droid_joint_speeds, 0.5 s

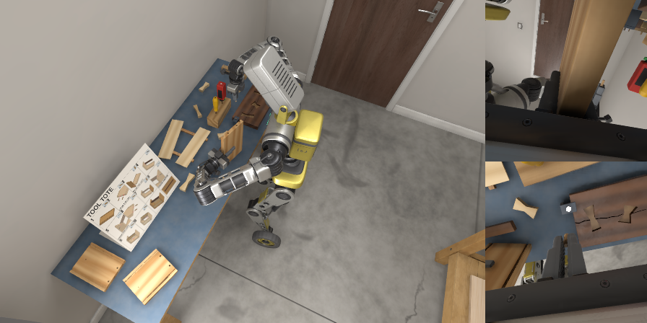R joints 97 62 -85 128 -80 97 77, 334 -223 232, 0 -1 -100, -17 -99 1, 6. L joints 76 40 -126 97 12 60 38, 286 22 117, -42 -91 1, 91 -42 1, 18. Torso joints 448. Base. Camera 12 904 1473, 12 -51 -85, -96 -27 3

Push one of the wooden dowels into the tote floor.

[0.23, -0.80, 0.06, -0.14, 0.28, -0.02, 0.70, 1.00, 0.01, 0.00, 0.00, 0.01, 0.00, 0.00, 0.00, 1.00, -0.002, 0.000, 0.000, 0.000]
